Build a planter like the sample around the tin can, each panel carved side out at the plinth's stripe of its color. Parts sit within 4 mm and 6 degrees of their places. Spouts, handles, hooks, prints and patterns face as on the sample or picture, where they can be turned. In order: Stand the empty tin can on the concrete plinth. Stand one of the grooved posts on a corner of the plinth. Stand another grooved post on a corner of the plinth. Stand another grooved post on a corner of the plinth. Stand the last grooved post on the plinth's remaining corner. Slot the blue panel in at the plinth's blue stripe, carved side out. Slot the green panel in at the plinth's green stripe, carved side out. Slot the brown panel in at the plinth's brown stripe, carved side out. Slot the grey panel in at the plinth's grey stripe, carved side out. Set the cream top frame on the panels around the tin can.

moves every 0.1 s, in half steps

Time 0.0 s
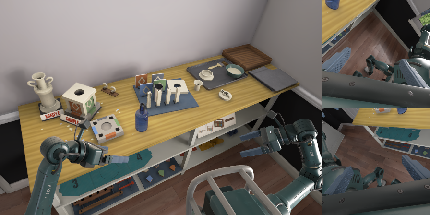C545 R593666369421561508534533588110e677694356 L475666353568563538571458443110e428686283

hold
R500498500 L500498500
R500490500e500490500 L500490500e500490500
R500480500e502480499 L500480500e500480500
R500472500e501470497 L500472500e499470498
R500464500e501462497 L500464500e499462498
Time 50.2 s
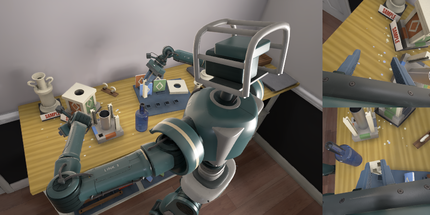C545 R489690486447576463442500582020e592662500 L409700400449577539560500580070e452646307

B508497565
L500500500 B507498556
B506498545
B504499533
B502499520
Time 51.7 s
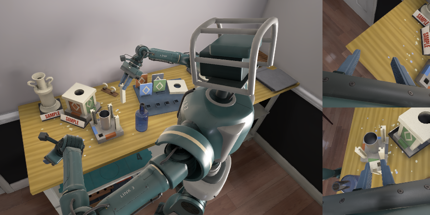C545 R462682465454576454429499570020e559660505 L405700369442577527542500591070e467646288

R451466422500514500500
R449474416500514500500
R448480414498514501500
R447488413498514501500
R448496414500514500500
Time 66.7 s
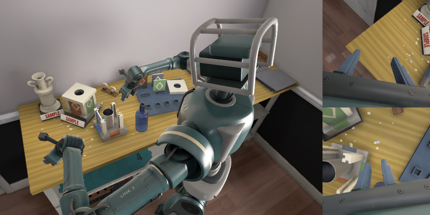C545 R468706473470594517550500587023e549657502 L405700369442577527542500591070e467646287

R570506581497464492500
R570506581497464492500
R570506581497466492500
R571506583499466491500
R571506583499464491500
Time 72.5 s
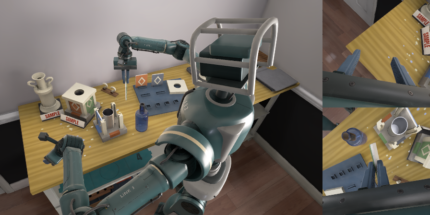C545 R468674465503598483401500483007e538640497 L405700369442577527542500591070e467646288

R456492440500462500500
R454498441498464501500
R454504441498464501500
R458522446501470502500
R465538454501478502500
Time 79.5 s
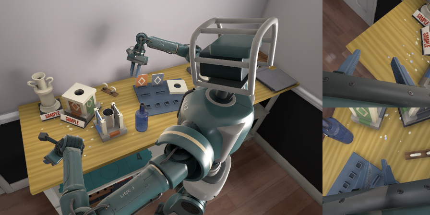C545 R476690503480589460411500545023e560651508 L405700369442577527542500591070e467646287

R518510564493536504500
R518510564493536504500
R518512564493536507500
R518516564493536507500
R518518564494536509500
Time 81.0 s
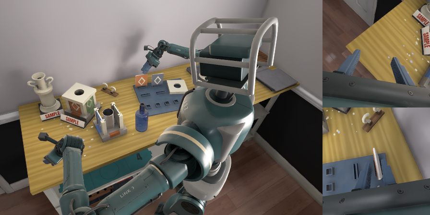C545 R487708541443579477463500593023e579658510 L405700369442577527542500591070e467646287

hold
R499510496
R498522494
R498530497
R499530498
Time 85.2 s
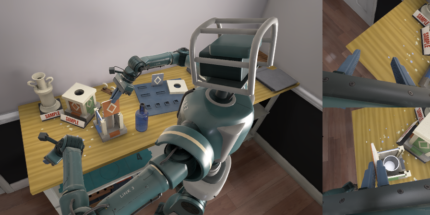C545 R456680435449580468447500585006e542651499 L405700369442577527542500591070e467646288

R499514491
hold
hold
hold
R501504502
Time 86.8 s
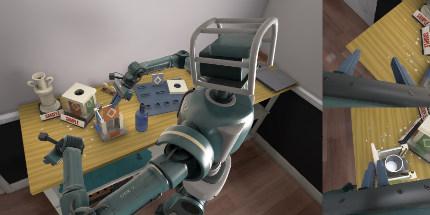C545 R456687434449580468447500585006e542655498 L405700369442577527542500591070e467646287

R500540500
R501546502
R503546501
R502546499
R500548500
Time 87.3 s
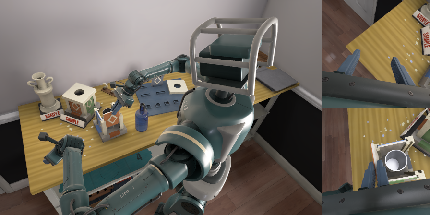C545 R456700434449580468447500585006e544661497 L405700369442577527542500591070e467646288

R500546500
R500538500
R502530499
R502522499
R500518500
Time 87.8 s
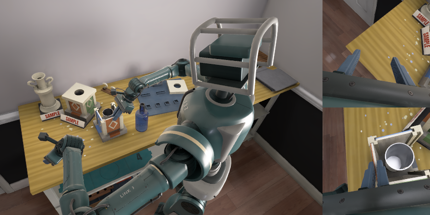C545 R456709434449580468447500585006e545666496 L405700369442577527542500591070e467646288

R500510500
hold
hold
R500504500500498500506
hold
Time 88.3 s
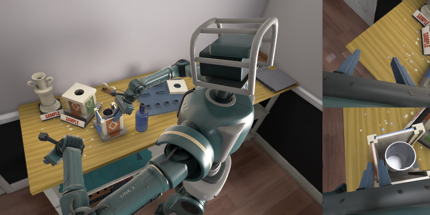C545 R456711434449580468447500585011e545666496 L405700369442577527542500591070e467646288

hold
hold
R500492500
R500480500
R500466500
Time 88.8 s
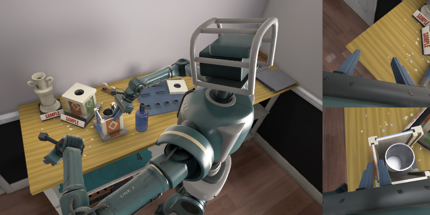C545 R456708434449579467447500585012e545666496 L405700369442577527542500591070e467646288

R500454500
R500454500
R500462500
R498474501
hold
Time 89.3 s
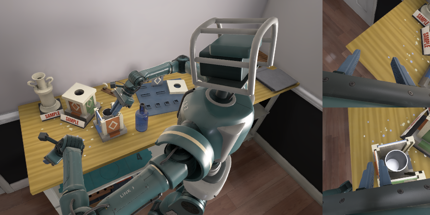C545 R456698434449579468447500585012e544661497 L405700369442577527542500591070e467646288

hold
hold
B501502497
B503508487
B507515475
B510522464
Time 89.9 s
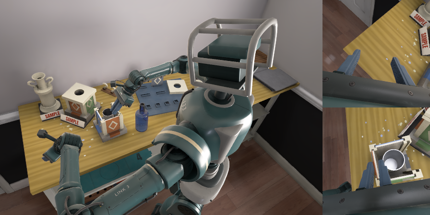C545 R455698436447579470450500587012e545661496 L402699374443577529546500589070e461646289

B513527456
B514530451
R500500500 B514530451
B513527455
B511522463
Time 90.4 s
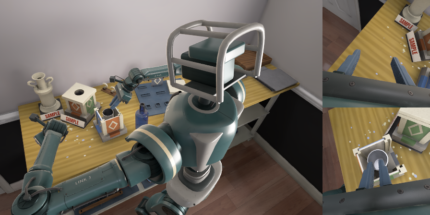C545 R452698446443579479466500594012e552661489 L389700394449577539561500580070e432646300

B507516474
B503508487
hold
hold
hold
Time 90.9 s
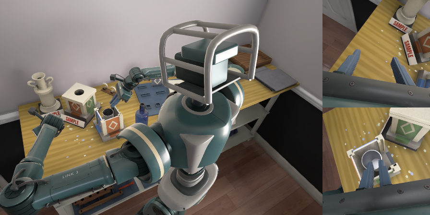C545 R452698449442579482471500596012e553661487 L386700400451577541564500576070e424646305

hold
hold
hold
R500498500500500500511
R502486503500502500500
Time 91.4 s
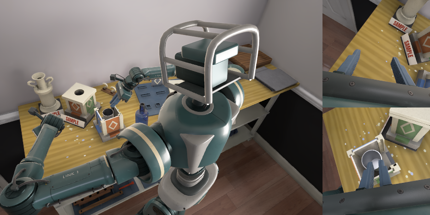C545 R452698449442579482471500596015e553661487 L386700400451577541564500576070e424646304

R504470509500506500500
R511460524501514497500
R520458537501524494500
R524468547501532494500
R524480547501536494500
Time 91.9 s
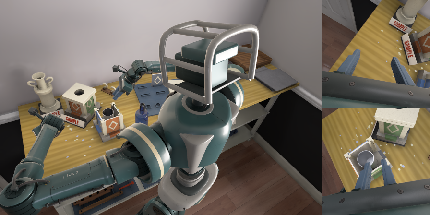C545 R456689456442581493487500599023e556656489 L386700400451577541564500576070e424646304

R522486545501536494500
R523490542500536493500
R524494544498538494500
R524494544499538496500
R526496543498536494500
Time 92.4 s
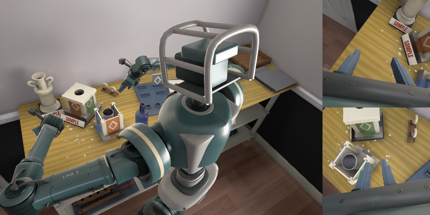C545 R462686469447584512523500597023e560653490 L386700400451577541564500576070e424646304

R526498543498536494500
R524500544498538494500
R524500544498538494500
R526500543498536494500
R527502542497536495500
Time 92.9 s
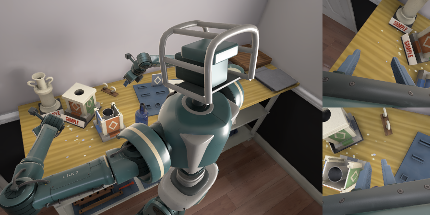C545 R469686481459587527555500583023e562651491 L386700400451577541564500576070e424646304

R527502542497536495500e507490503
R525502541497536495500
R525504541497538495500
R526506540495538496500
R528504539495536496500
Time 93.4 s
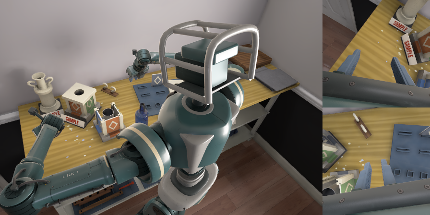C545 R477687492474590535581501559023e563650491 L386700400451577541564500576070e424646304

R528504539496536498500
R526504540496536498500
R526504540495536496500
R525504538496538498500
R525504538494538499500
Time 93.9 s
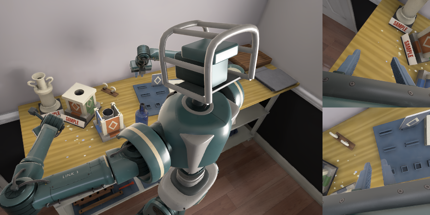C545 R484688503489592538596501527023e564650492 L386700400451577541564500576070e424646304

R527506537494536499500
R527506537494536499500
R527504537494538499500
R525504538496538501500
R525506538496536501500
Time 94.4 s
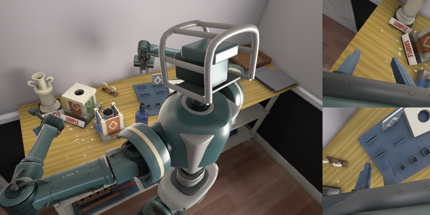C545 R491689512501594534600501495023e564651492 L386700400451577541564500576070e424646304

R524506537496536501500
R524506537496536501500
R526508536494536502500
R526508536495536503500
R523510535497536502500
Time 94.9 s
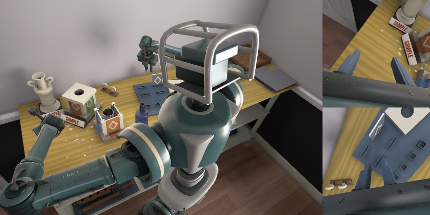C545 R498691523511596526592500461023e564651492 L386700400451577541564500576070e424646304

R523510535497538502500
R523510535495538503500
R523512535495536503500
R522514533498536504500
R522516533498536504500
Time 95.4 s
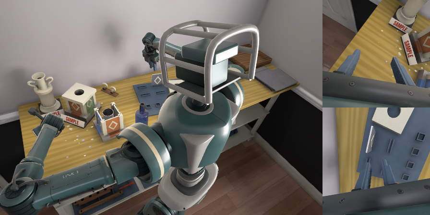C545 R505695533516597516570501428023e563651491 L386700400451577541564500576070e424646304

R521518536498536504500
R520520535498536504500
R521524532499536506500
R522536533499534506500
R520546535498528504500
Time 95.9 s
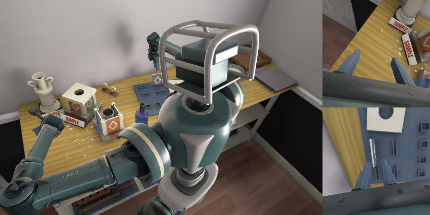C545 R511702543516598508541501409023e560653491 L386700400451577541564500576070e424646304

R513544523499518503500
R505534511
R502518503
R500506500500500500500
hold
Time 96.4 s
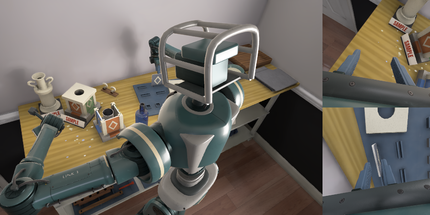C545 R512709546515599506533501406023e558655490 L386700400451577541564500576070e424646304

hold
hold
hold
R499510498
R496522498
R496528498
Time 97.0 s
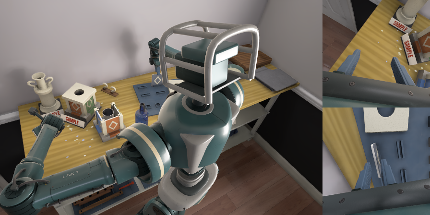C545 R512712546515599506533501406023e557656489 L386700400451577541564500576070e424646304

R499528498
R502528499
R500522500
R500512500
hold
